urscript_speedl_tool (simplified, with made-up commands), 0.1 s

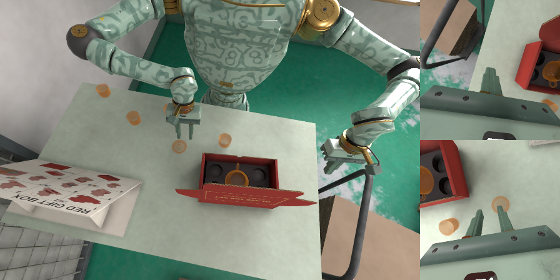R -67 668 337, -2 94 -34, -100 1 7, 32. L 397 614 196, -2 96 -26, -100 0 8, 0. Base. Camera 771, 3 90 43, 100 -4 0

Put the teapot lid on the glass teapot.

right: speedl(in_tool([-0.063, 0.070, 0.032, 0.00, 0.00, 0.00]), a=5)
right: rq_move(182)
left: speedl(in_tool([0.000, 0.000, 0.000, 0.00, 0.00, 0.00]), a=5)
left: rq_move(254)
set_base([0.000, 0.000, 0.00])
